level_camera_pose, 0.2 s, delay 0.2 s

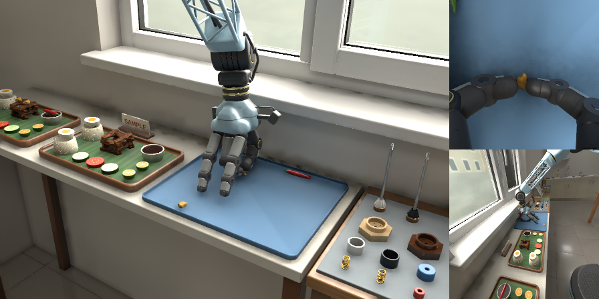R 48 523 912, 9 98 -14, -55 -7 -83, 7, tips 0 -19 158, 30 118 163, 0 12 161, -30 115 165. Camera 1336, 1 45 89, 100 -2 0
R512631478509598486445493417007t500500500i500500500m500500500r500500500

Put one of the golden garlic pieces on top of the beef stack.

R512628478509598485445493417000t500502499i500498501m500495498r500501499
